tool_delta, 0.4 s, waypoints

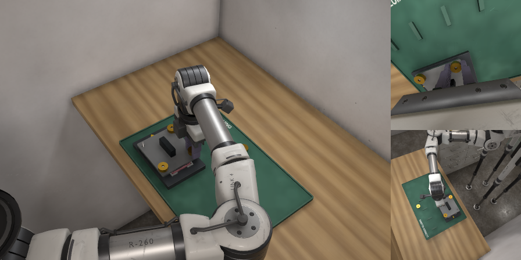R -2 768 650, 0 100 0, 47 0 -88, 24. Base. Camera 819, 0 73 68, 100 -1 0

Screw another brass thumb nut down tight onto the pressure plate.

R500500500500500564487 B500500500
